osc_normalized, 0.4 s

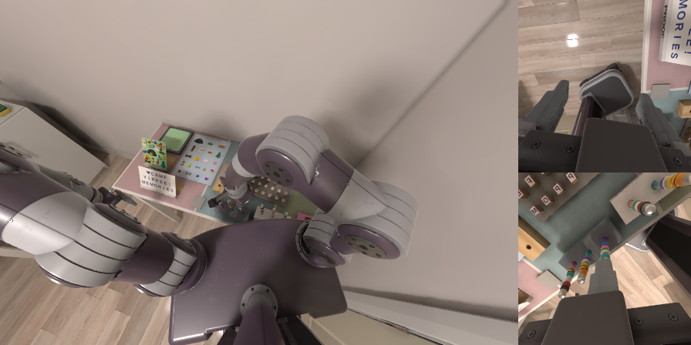R 261 28 178, 1 1 -100, -82 -57 -1, 0. L 262 445 234, 0 1 -100, 74 -68 0, 94. Base. Camera 6 -8 855, 49 -8 -87, -15 -99 0

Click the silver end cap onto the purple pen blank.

[-0.008, -0.004, -0.045, 0.000, 0.000, 0.000, 1.00, 0.000, 0.000, 0.000, 0.000, 0.000, 0.000, -1.00, 0.000, 0.000, 0.000]
